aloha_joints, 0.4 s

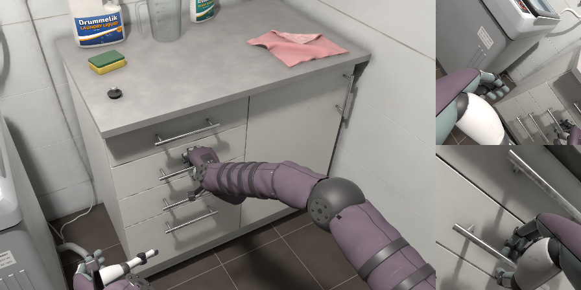R joints -7 73 -3 54 31 -22 -44, 915 -126 27, 58 0 -82, 82 0 58, 16, tips 16 28 139, 21 59 141, 4 58 141, -13 60 136, -27 55 121. L joints 25 9 30 134 24 -20 51, 583 168 212, 59 -73 -36, -60 -69 41, 114, tips 15 24 137, 21 -109 141, 4 -109 141, -13 -110 136, -28 -111 118. Torso joints 290. Camera 94 232 886, 67 -37 -65, -47 -88 1
[0.438, 0.159, 0.528, 2.339, 0.412, -0.351, 0.894, 1.00, 0.015, 0.024, 0.137, 0.021, -0.109, 0.141, 0.004, -0.109, 0.141, -0.013, -0.110, 0.136, -0.028, -0.111, 0.118, -0.123, 1.270, -0.049, 0.939, 0.547, -0.384, -0.776, 0.14, 0.016, 0.028, 0.139, 0.021, 0.059, 0.141, 0.004, 0.058, 0.141, -0.013, 0.060, 0.136, -0.027, 0.055, 0.121, 0.290]

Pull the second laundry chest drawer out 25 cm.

[0.438, 0.159, 0.528, 2.339, 0.412, -0.351, 0.894, 1.00, 0.015, 0.024, 0.137, 0.021, -0.109, 0.141, 0.004, -0.109, 0.141, -0.013, -0.110, 0.136, -0.028, -0.111, 0.118, -0.123, 1.269, -0.048, 0.941, 0.547, -0.385, -0.775, 0.08, 0.015, 0.035, 0.140, 0.021, 0.059, 0.140, 0.004, 0.058, 0.141, -0.013, 0.060, 0.135, -0.027, 0.048, 0.121, 0.290]
